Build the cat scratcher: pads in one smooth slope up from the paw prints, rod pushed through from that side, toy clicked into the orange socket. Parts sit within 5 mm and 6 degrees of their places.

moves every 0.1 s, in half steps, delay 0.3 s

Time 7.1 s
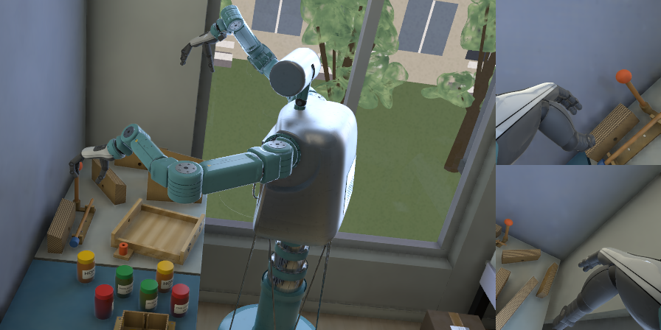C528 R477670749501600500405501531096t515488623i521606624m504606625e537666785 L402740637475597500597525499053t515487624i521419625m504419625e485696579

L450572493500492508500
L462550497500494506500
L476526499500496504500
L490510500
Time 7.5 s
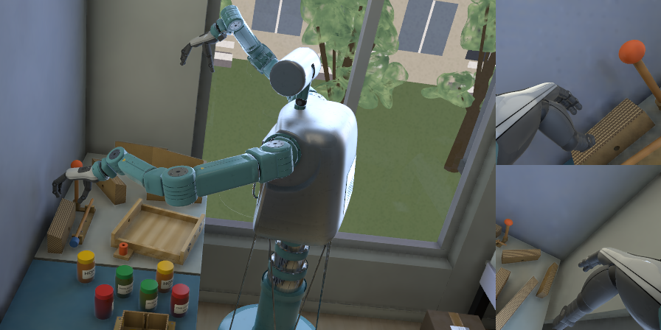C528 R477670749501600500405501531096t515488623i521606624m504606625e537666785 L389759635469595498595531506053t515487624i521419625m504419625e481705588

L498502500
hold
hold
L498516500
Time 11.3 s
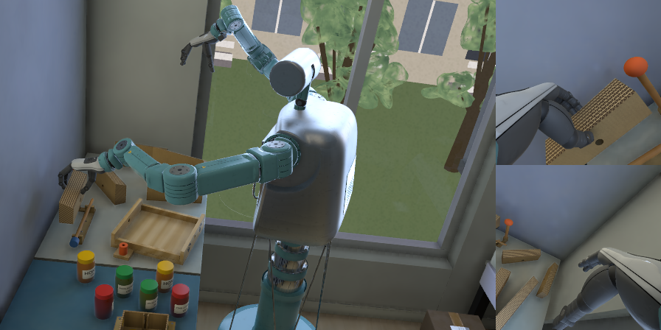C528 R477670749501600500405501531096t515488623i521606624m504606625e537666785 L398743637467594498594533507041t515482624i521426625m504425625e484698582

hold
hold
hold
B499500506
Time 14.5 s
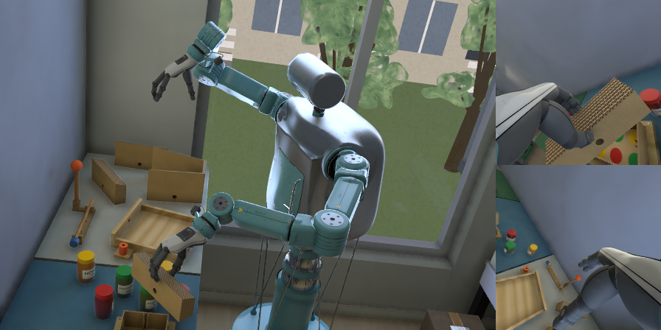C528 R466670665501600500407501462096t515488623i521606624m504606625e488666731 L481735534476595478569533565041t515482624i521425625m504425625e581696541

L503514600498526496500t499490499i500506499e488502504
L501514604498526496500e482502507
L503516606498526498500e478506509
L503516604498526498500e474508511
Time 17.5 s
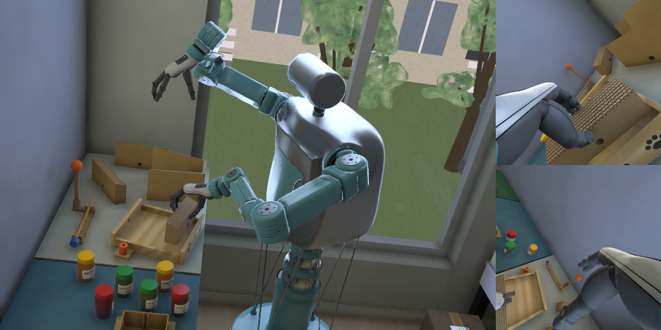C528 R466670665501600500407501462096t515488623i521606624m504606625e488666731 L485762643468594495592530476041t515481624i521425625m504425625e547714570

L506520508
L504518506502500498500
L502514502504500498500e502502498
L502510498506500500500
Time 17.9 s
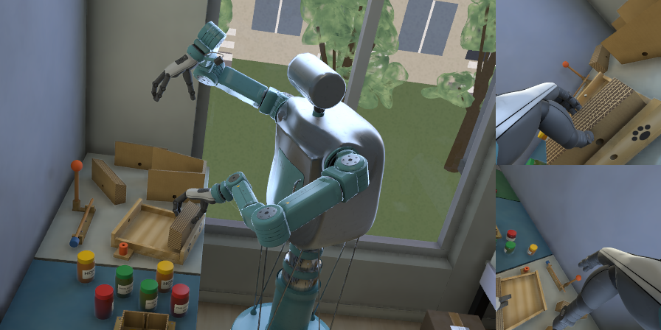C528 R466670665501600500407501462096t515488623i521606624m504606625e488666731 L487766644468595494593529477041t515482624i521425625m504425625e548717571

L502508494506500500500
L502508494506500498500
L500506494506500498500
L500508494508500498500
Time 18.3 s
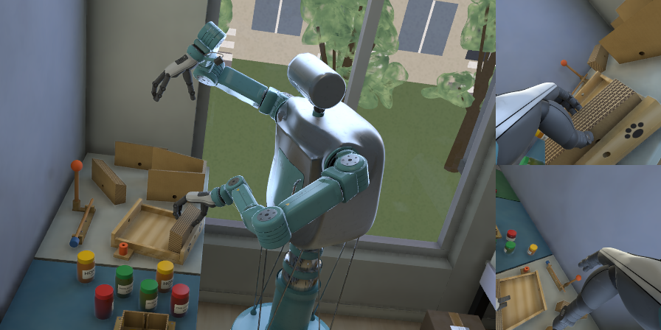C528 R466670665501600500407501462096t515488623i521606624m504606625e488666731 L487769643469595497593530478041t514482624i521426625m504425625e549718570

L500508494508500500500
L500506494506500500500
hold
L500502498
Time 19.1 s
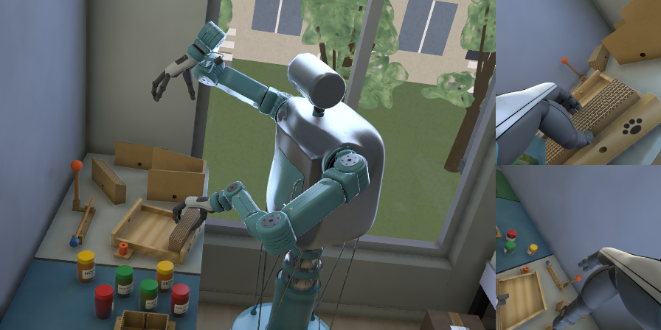C528 R466670665501600500407501462096t515488623i521606624m504606625e488666731 L487771642470595503593530480041t514482624i521426625m504425625e552720568

R463554529500496500500t500511501i500489501m500488500e504518556 L500480500t500501500i500499500m500499500
R455568535500494500500t500512500i500487500m500488500e504530562 L502458496500498498500t500501500i500499500m500498500
R449576539500494500500t500512500i500489500m500488500 L508436484500492496500t500502500i500498500m500498500
R449578539500494500500t500512500i500489500m500488500 L511428472500488494500t500502500i500497500m500497500
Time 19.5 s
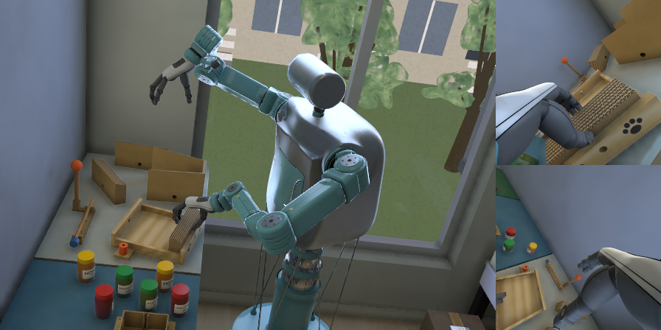C528 R462676668501600500408501461089t515495624i521598626m504599625e489668739 L487769642471596503593530480043t514483624i521425625m504424625e551719567

R447580540500492500500t500507500i500497500m500498500 L515440464500486492500t500505500i500494500m500495500e501456478
R447580540500492500500t501519499i500489499m500494499 L517458458500484490500
R447580541500494500500t500503500i500497500m500497500 L519468453500480490500t501503500
R447580540500494502500t500512499i500491499m500493499 L520472445500476488500
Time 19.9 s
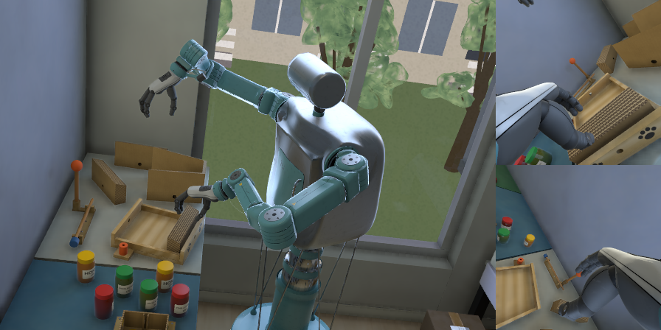C528 R450695678501600500411501455062t515509624i521585625m504587625e489678750 L490755635475597501596525489051t514486624i521420625m504420625e551711563

R447580540500494502500t499494500i500502500m500499500 L526472435500474486500
R447578540500494500500 L528468427502470484500e527468467
R449578539500494500500 L530466423504468484500e531464465
R449580539500492500500 L530466423504468484500
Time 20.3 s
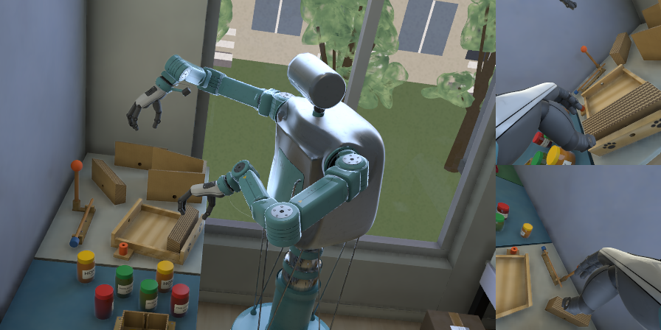C528 R438712686500600501413501451049t515516624i521579625m504582625e492688758 L495749623484599498598516506055t515488624i521418625m504418625e555706558

R447580540500492500500 L528468427504470484500
R447578540498494502500 L526470433504474486500
R447580540500494502500 L521478449504480490500
R447580541500494500500 L513486468502486494500
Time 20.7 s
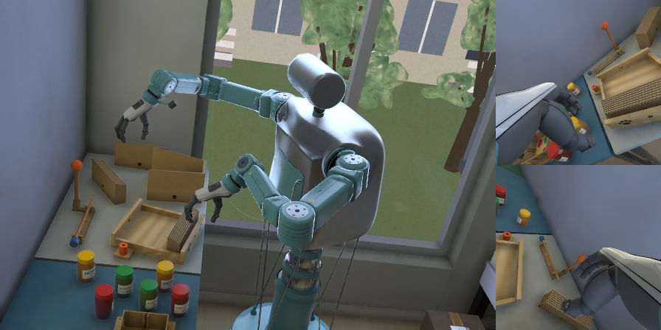C528 R427729695501600500415501447056t515512624i521582625m504583625e494695761 L502741607496600499596504529055t515488624i521418625m504418625e563699551

R447580540500494500500 L506494484
R447578540500494502500 L500498494500498498500
R451574537500494502500
R455568533500494502500
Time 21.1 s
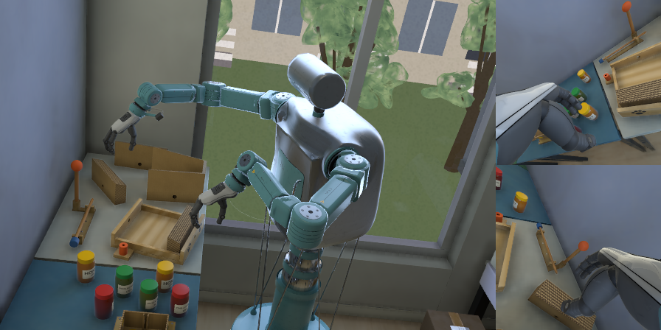C528 R417744703501600500418501443056t515511624i521582625m504583625e494701760 L505739601500600500593500537055t515488624i521418625m504418625e567697548

R465552525
R476534517500498500500
R490516508500498500500
R496506504
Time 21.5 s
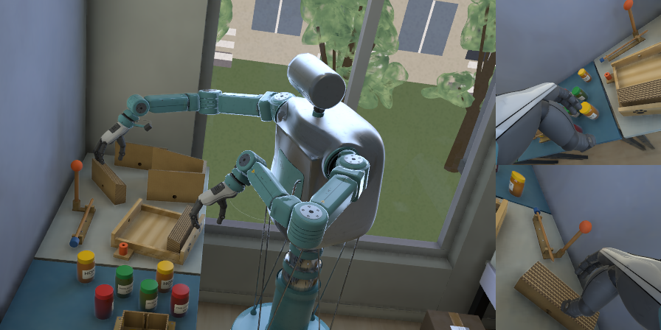C528 R408759710500600500420500440056t515511624i521582625m504583625e492707753 L505739600500600500593500537055t515488624i521418625m504418625e567697548

hold
hold
R500514500
R500530500
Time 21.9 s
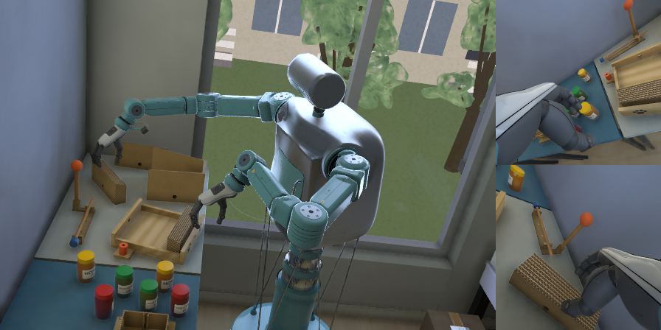C528 R406761711500600500420500439056t515511624i521582625m504583625e491708751 L505739600500600500593500537055t515488624i521418625m504418625e567697548

R502542500
R500544500
R500538500
R500528500
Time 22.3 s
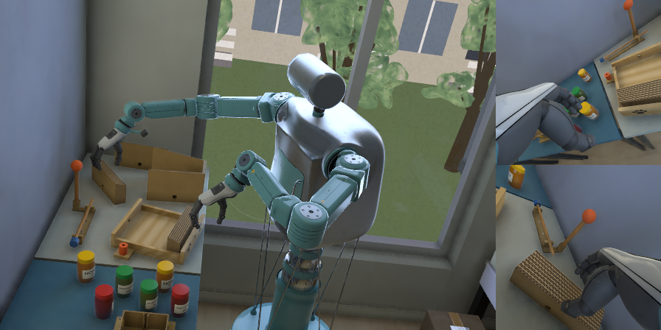C528 R406768711500600500420500439056t515511624i521582625m504583625e491710750 L505739600500600500593500537055t515488624i521418625m504418625e567697548

R500514500
hold
hold
Rt501504500i500497500m500498500
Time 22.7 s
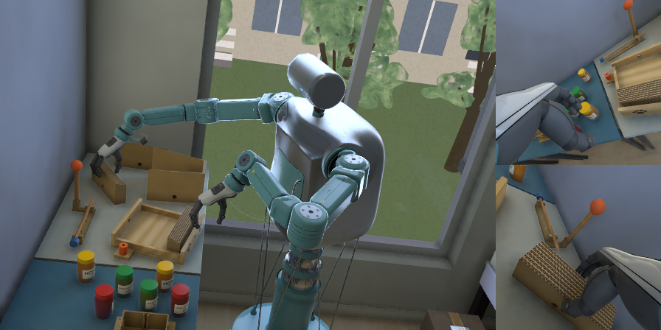C528 R406772711500600500420500439056t515511624i521582625m504583625e491713748 L505739600500600500593500537055t515488624i521418625m504418625e567697548

Rt501506500i500495500m500495500
hold
Rt500504500i500495500m500496500
Rt500504500i500495500m500496500
Rm500496500
Rt500498500i500496500m500496500
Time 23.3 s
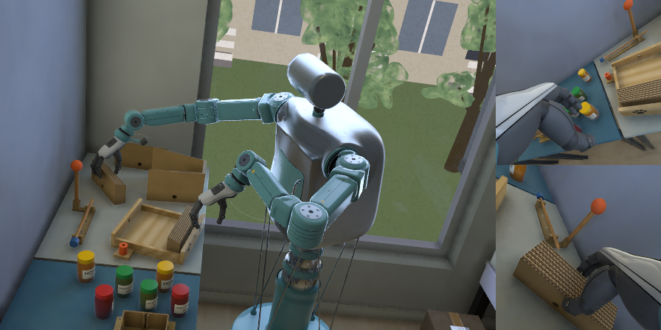C528 R407772711500600500420500439047t515516624i521578625m504579625e491713748 L505739600500600500593500537055t515488624i521418625m504418625e567697548

Rt500498500i500501500m500496500
Rm500496500
Rm500496500
Rt500502500i500499500m500501500
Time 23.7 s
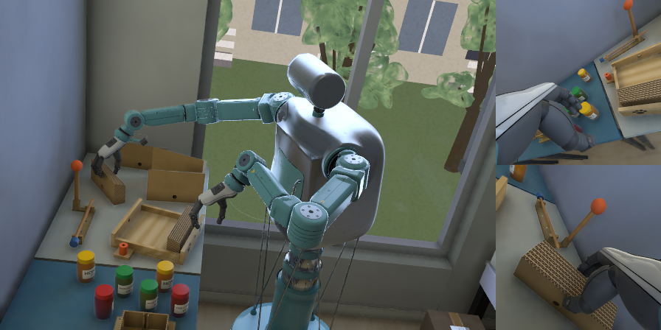C528 R406772711500600500420500439043t515516624i521574625m504574625e491713748 L505739600500600500593500537055t515488624i521418625m504418625e567697548

Rt500507500i500496500m500501500
Rt501511499i500493499m500499499
Rt501511499i500494499m500497499
Rt500510499i500493499m500495499
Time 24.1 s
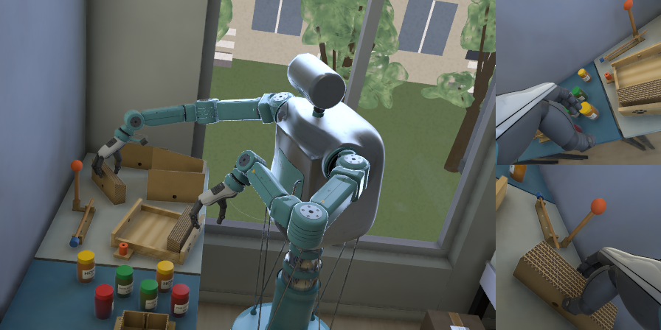C528 R406772711500600500420500439043t515516624i521574625m504573625e491713748 L505739600500600500593500537055t515488624i521418625m504418625e567697548

hold
Rm500495499
Rt501510498
hold
R500498500
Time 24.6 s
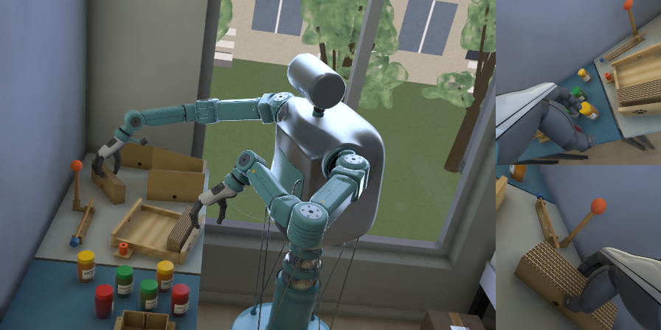C528 R406772711500600500420500439039t515518625i521572625m504572625e491713748 L505739600500600500593500537055t515488624i521418625m504418625e567697548

R502480500500502500500
R504456496
R510434492500504500500e501466528
R514426486500506502500
R519434481502506500500
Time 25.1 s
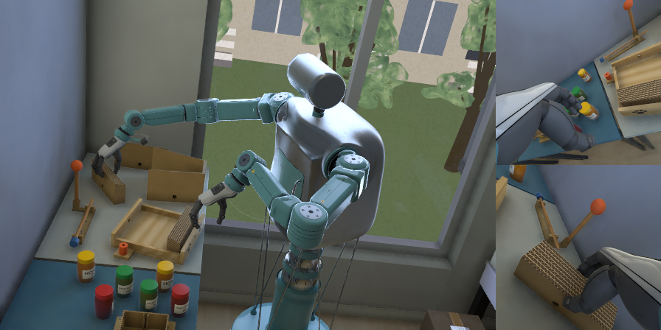C528 R407768711500600500420500440039t516518624i521572625m504572625e492711750 L504739600500600500593500537055t515488624i521418625m504418625e567697548

R523446475502508500500
R535448463500514500500 L500500500
R551446449500518502500
R562452438502522502500
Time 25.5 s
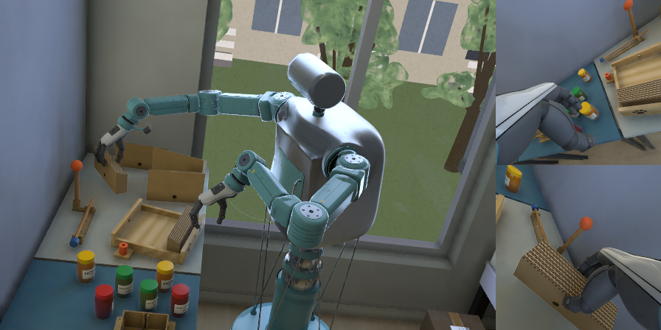C528 R411754707500600501417500444039t516518624i521572625m504572625e493705756 L505739600500600500593500537055t515488624i521418625m504418625e567697548

R568462430502526500500
R572470424502528500500e489488482
R574474424502528500500e483488468
R574472424502528500500
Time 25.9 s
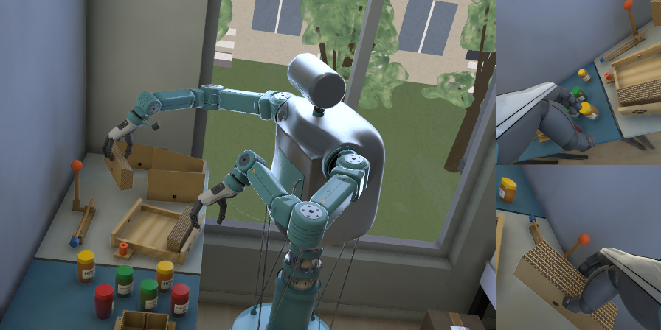C528 R421745696498600502410500456039t516518624i521572625m504572625e493702758 L505739601500600500593500537055t515488624i521418625m504418625e567697548

R574474424502528500500
R574474424502528500500
R572474424504528500500
R572474424504528500500e479488409
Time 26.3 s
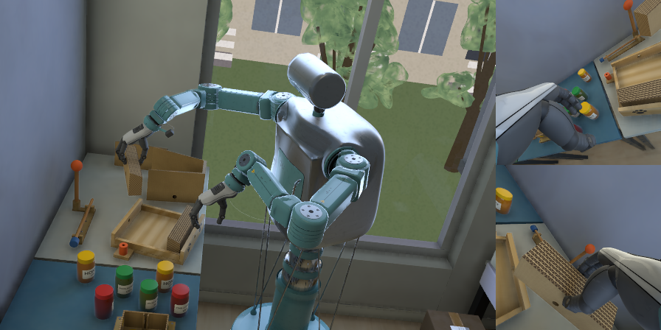C528 R437740680498600505403500475039t516518624i521572625m504572625e489700750 L505739601500600500593500537055t515488624i521418625m504418625e567697548

R574478424504528498500e485482402
R574484424504528498500e491470400
R572492426504528500500e497456400
R562510436502524500500e504458412
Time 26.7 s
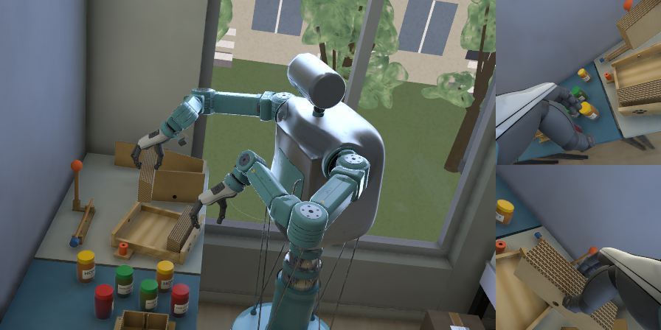C528 R452734664499600507400500496039t516518624i521572625m504572625e485698731 L505739600500600500593500537055t515488624i521418625m504418625e567697548

R551528449502518498500e508470428
R537548463502514498500e509482448
R525562475500510500500t499510499e507490462
R514578486500506500500e505496474
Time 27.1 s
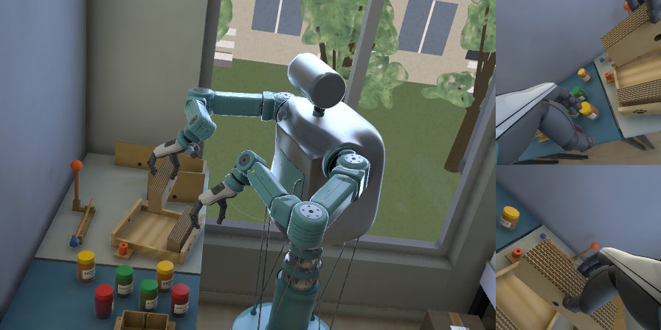C528 R467734649501599510401500514039t516518624i521572625m504572625e485690712 L505739600500600500593500537055t515488624i521418625m504418625e567697548

R508584492e505514480
R502570496
R502548500
R500524502
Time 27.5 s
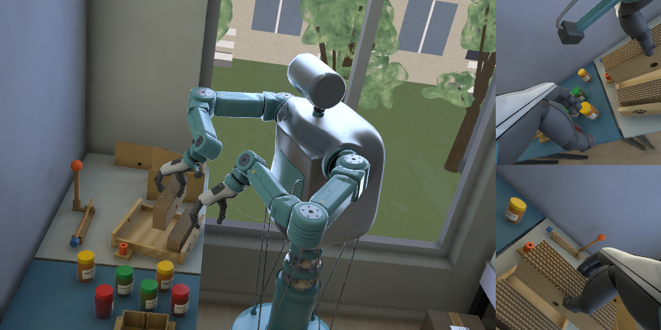C528 R471751644502599511402500521039t515518624i521572625m504572625e487690705 L505739600500600500593500537055t515488624i521418625m504418625e567697548

hold
hold
hold
R504510498500502498500
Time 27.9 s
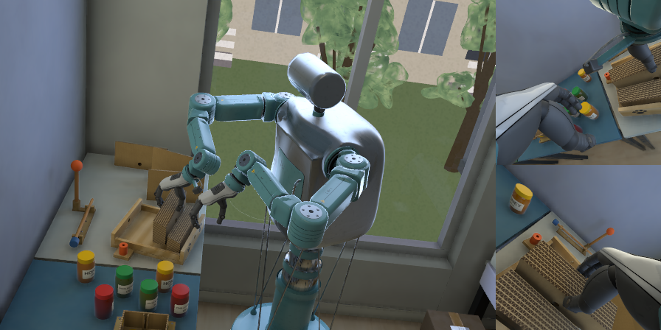C528 R472758644502599511402500521039t515518625i521572625m504572625e487694705 L505739600500600500593500537055t515488624i521418625m504418625e567697548

R508522498498502496500t501511498
R506526496498502496500
R502522492
R502518490
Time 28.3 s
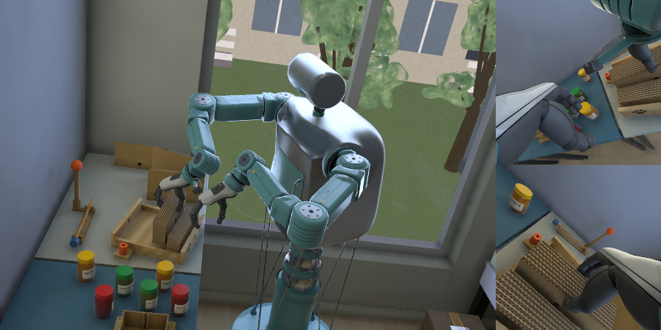C528 R472759644503599511402501522039t515518624i521572625m504572625e487696704 L505739600500600500593500537055t515488624i521418625m504418625e567697548

R502516492
R506512496498500500500
R508510502496500500500
R510510504494500502500
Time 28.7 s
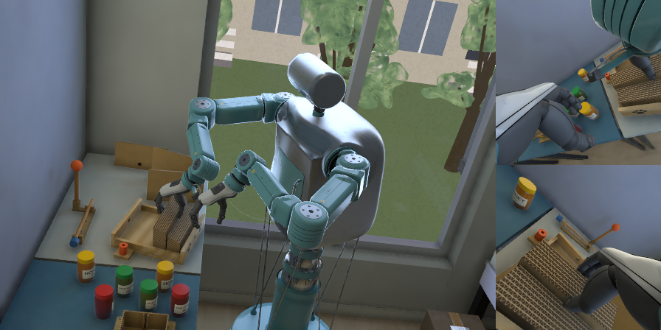C528 R473764642505599510403502522039t515518624i521572625m504572625e488698703 L505739600500600500593500537055t515488624i521418625m504418625e567697548

R512510504494500502500
R508506502496500500500
hold
hold
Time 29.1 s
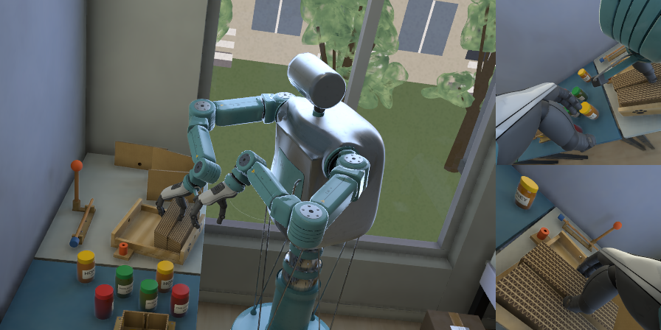C528 R475766643503600507403502522039t515518624i521572625m504572625e488700704 L505739601500600500593500537055t515488624i521418625m504418625e567697548

Rt502508499i499495499m500497500
Rt501503500i500498500m500499500
Rt500499500i500501500m500501500
Rt500499500i500501500m500501500
Rt500498500i500502500m500502500
Rt500498500i500502500m500502500
Rt500495500i500507500m500506500
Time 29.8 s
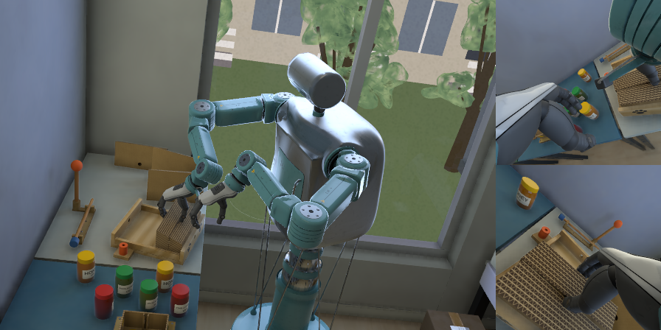C528 R475767643504600506403502522042t514517624i521573625m504574625e488700705 L505739600500600500593500537055t515488624i521418625m504418625e567697548

Rt500497500m500506500
Rt501498500
hold
R500496500
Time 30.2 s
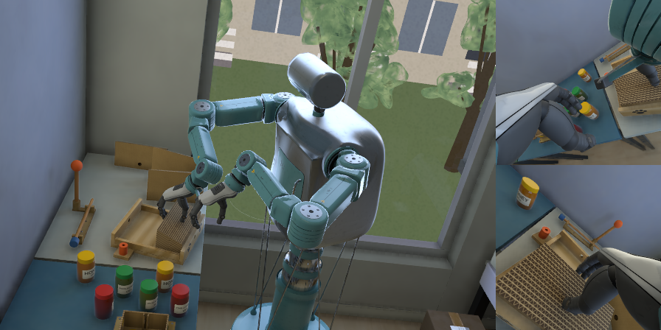C528 R475767643504600506403502522051t514513625i521579625m504579625e488700705 L505739600500600500593500537055t515488624i521418625m504418625e567697548

R500478500e498482500
R498456500e496470502
R498430500e494460504
R500412500e494452508
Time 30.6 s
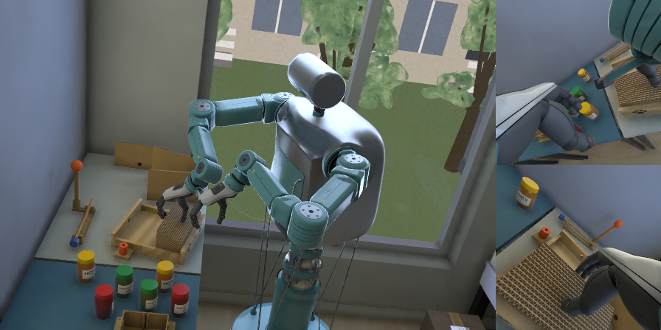C528 R475765643504600506403502522053t515513624i521580625m504581625e487699705 L505739600500600500593500537055t515488624i521418625m504418625e567697548

R500406500e498434504
R500410500e502428504
R500430500e506434500
R500454500e508444498
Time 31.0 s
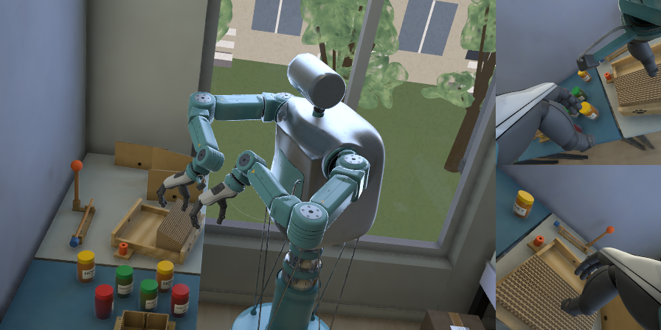C528 R475750643504600505402502522053t515513624i521580625m504581625e486688706 L505739600500600500593500537055t515488624i521418625m504418625e567697548

R500478500
hold
hold
B500500499
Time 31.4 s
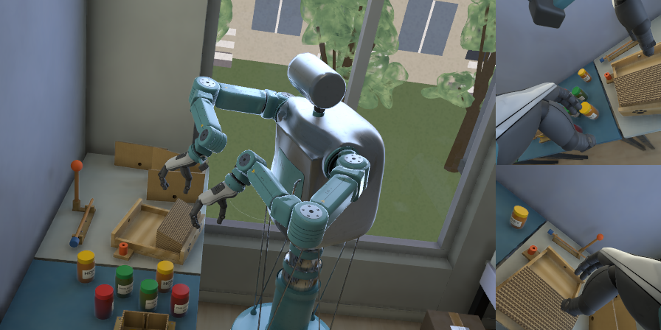C528 R475737643504600505403502522053t515513625i521581625m504581625e488677706 L505739600500600500593500537055t515488624i521418625m504418625e567697548

R500500500 B502500494
B505500485
B508501475
B512501465
B515501455
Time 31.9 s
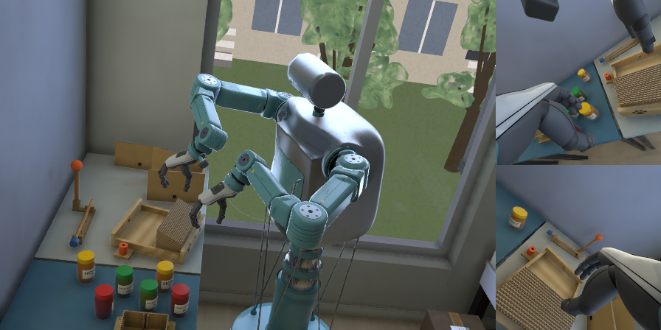C528 R474737644504600506403502523053t515513625i521580625m504581625e487677708 L503739601500600500593500536055t515488624i521418625m504418625e563697548

B517501447
B519501440
B522501434
B524501429
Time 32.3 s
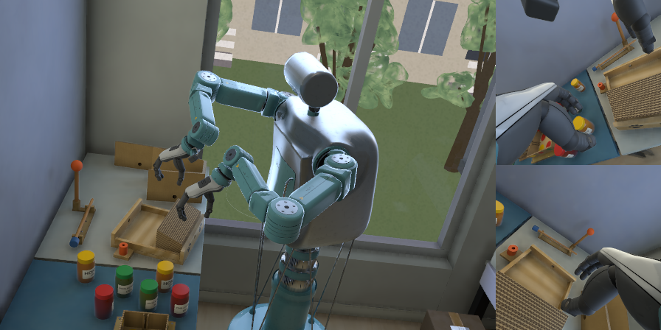C528 R465737659505600505407502537053t515513624i521581625m504581625e487677720 L487739613500600500597500522055t515488624i521418625m504418625e541697551

B524501425
B524501424
B525501423
B525500424
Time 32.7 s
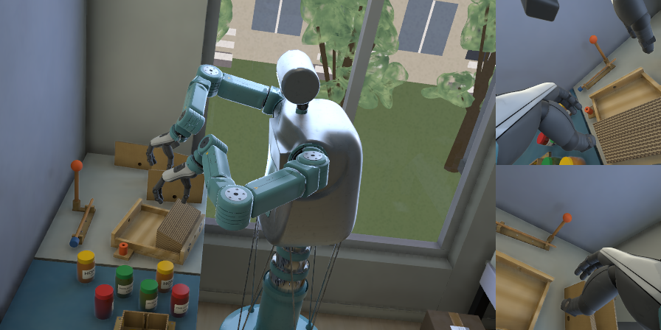C528 R456737681505600504416503554053t515513625i521581625m504581625e490677739 L469739631500600500600500504055t515488624i521418625m504418625e506697563

B524500427
B523501431
B521501435
B519501442
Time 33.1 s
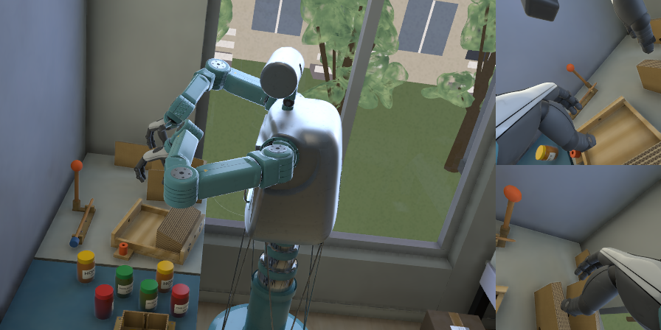C528 R451737715506600502433503574053t515513625i521581625m504581625e498677759 L451739663500600500597500477055t515488624i521418625m504418625e472697584

B516501450
B513501458
B510501467
B508501477
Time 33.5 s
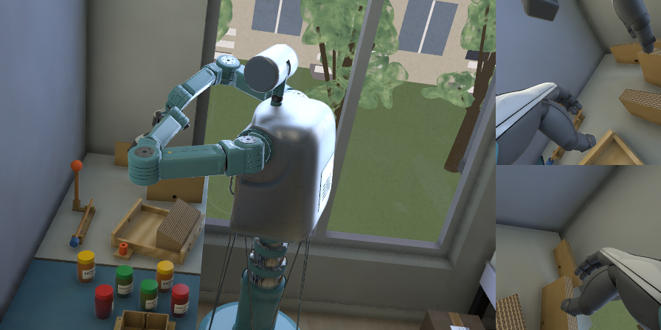C528 R452737738507600501448503585053t515513624i521581625m504581625e507677773 L443739687500600500591500460055t515488624i521418625m504418625e449697605

B504500488
hold
hold
hold
